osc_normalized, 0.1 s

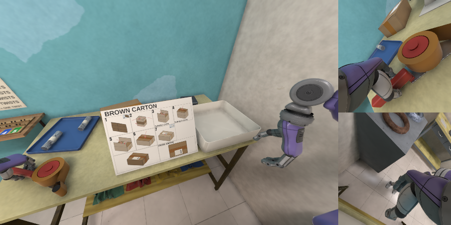R 313 -398 194, 42 22 -88, -90 -6 -44, 60, tips 15 9 124, 21 84 125, 4 84 125, -13 85 121. L 488 568 24, 7 15 -99, -90 44 0, 17, tips 16 -27 124, 22 -59 126, 4 -58 125, -12 -57 121. Base. Camera 132 -16 546, 78 -15 -60, -19 -98 0

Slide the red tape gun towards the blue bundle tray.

[0.000, 0.000, 0.000, 0.000, 0.000, 0.000, -0.26, 0.000, 0.000, 0.000, 0.000, 0.000, 0.000, 0.000, 0.000, 0.000, 0.000, 0.000, 0.000, 0.004, 0.001, -0.002, -0.011, -0.012, -0.016, 0.96, 0.000, 0.000, 0.000, 0.000, 0.000, 0.000, 0.000, 0.000, 0.000, 0.000, 0.000, 0.000, 0.000, 0.000, 0.000]
